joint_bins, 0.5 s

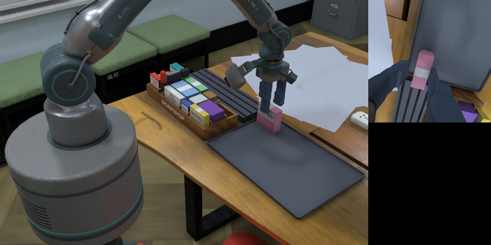R joints 36 43 97 0 40 -105, 500 -335 846, 0 1 -100, -93 36 0, 43. Torso joints 162. Base. Camera -513 -756 1556, 66 48 -58, 57 -82 -3

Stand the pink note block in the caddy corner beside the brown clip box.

128 130 126 128 128 128 77 128 128 128 128
